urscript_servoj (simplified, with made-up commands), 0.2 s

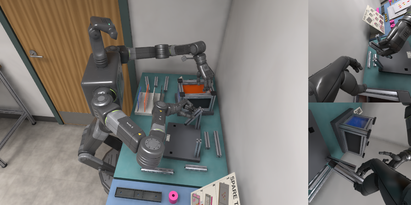R joints 91 54 -109 135 3 -60 19, 470 -145 1057, 85 -30 -44, 32 95 -1, 20, tips 15 29 124, 24 64 125, 6 64 125, -10 42 56, -22 42 51. L joints 81 18 -56 77 81 -80 -12, 540 2 1132, -1 -1 -100, -42 91 -1, 44, tips 15 -17 125, 24 -76 126, 6 -76 126, -10 -40 66, -21 -39 59. Torso joints 357. Base. Camera 237 -887 1904, 1 71 -70, 100 -5 -3
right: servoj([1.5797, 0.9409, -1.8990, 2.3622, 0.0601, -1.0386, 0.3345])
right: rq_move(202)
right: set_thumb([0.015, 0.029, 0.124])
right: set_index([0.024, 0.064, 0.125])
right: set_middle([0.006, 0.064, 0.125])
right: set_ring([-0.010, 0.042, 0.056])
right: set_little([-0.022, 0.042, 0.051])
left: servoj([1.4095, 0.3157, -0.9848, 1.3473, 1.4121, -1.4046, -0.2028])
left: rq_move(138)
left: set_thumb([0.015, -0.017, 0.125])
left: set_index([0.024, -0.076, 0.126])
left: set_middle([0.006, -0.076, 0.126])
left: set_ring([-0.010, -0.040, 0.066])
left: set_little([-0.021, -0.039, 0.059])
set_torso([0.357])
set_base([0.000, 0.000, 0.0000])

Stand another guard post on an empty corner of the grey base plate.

right: servoj([1.3796, 0.9052, -2.0103, 2.4269, -0.4887, -1.1002, 0.3516])
right: rq_move(240)
right: set_thumb([0.016, 0.046, 0.119])
right: set_index([0.023, 0.056, 0.123])
right: set_middle([0.006, 0.055, 0.122])
right: set_ring([-0.011, 0.042, 0.057])
right: set_little([-0.021, 0.042, 0.051])
left: servoj([1.4113, 0.3152, -0.9867, 1.3482, 1.4087, -1.4040, -0.2023])
set_base([0.000, 0.000, -0.0002])
